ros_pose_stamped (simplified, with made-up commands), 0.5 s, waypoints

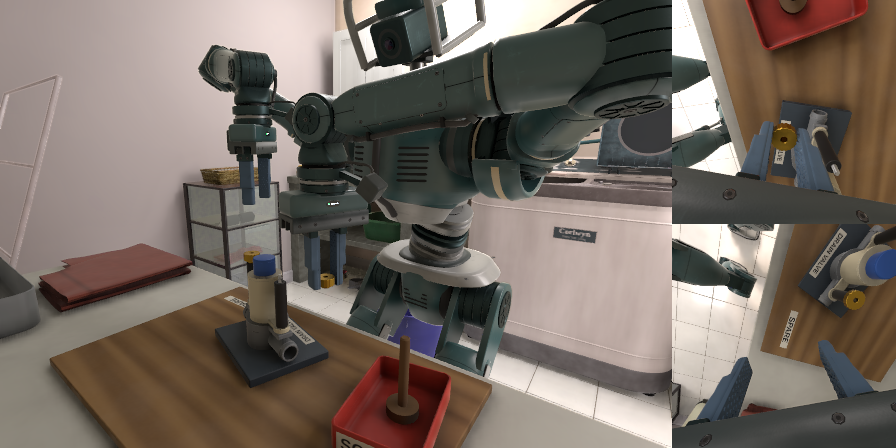R 344 -123 1027, 1 0 -100, 81 58 1, 70. L 385 95 939, 0 0 -100, 96 -28 0, 23. Base. Camera 714 437 1125, -70 -68 -23, -70 72 0
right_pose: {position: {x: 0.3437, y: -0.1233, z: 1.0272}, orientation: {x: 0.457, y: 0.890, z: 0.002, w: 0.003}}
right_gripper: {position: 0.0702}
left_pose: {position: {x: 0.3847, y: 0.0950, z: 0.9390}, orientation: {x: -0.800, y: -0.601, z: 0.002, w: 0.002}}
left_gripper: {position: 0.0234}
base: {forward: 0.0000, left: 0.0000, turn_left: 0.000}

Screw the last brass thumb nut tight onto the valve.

right_pose: {position: {x: 0.3435, y: -0.1235, z: 1.0271}, orientation: {x: 0.457, y: 0.890, z: 0.002, w: 0.003}}
left_pose: {position: {x: 0.4308, y: 0.0618, z: 0.9927}, orientation: {x: -0.700, y: -0.714, z: 0.001, w: 0.001}}
left_gripper: {position: 0.0001}
base: {forward: 0.0001, left: 0.0000, turn_left: 0.000}
